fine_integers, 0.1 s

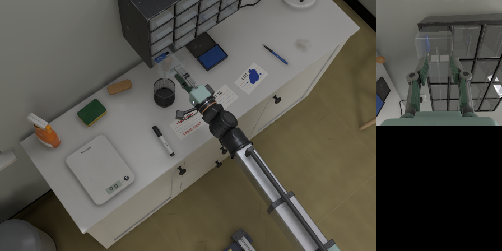R 1054 -75 296, 100 0 0, 0 0 100, 40. Camera 533 385 1693, 24 -25 -94, -62 -79 5
105422,-7547,29645,12093,12105,12094,3998

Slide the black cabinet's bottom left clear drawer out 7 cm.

104722,-7586,29545,12098,12105,12097,6999
